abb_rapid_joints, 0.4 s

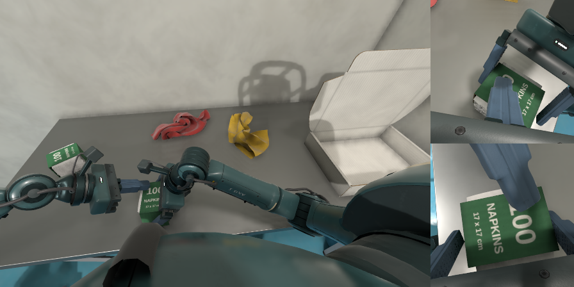R joints 26 15 -50 114 -141 82 -18, 375 54 840, 18 54 -82, 98 -21 8, 108. L joints 86 57 -114 118 -69 19 -42, 400 74 897, 16 -78 -60, -98 -20 1, 0. Torso joints 387. Base. Camera 105 -26 1315, 65 -23 -72, -33 -94 0
T_ROB_R: MoveAbsJ [25.6,15.1,-50.1,114.0,-141.3,82.0,-17.7], vmax, fine, tool0;
T_ROB_R: g_MoveTo 108.3;
T_ROB_L: MoveAbsJ [86.5,56.7,-114.0,118.3,-69.2,18.6,-42.3], vmax, fine, tool0;
T_ROB_L: g_MoveTo 0.0;
Set_torso [386.7];
Set_base [0.0,0.0,0.0];

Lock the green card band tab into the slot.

T_ROB_R: MoveAbsJ [26.7,14.3,-48.5,112.3,-136.8,84.1,-17.2], vmax, fine, tool0;
T_ROB_R: g_MoveTo 100.3;
T_ROB_L: MoveAbsJ [86.4,56.7,-114.0,118.3,-69.4,18.5,-42.3], vmax, fine, tool0;
Set_base [0.1,0.0,0.0];
